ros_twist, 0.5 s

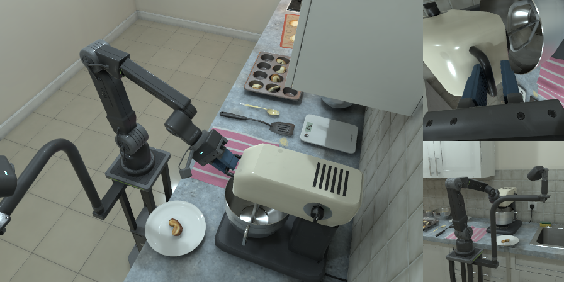R 391 -90 284, 82 0 -57, -57 -1 -82, 23. Camera 551 -638 996, -25 63 -73, 93 36 0

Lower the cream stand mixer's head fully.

twist: {linear: {x: -0.002, y: 0.001, z: 0.001}, angular: {x: 0.01, y: 0.00, z: 0.01}}
gripper: {position: 0.034}
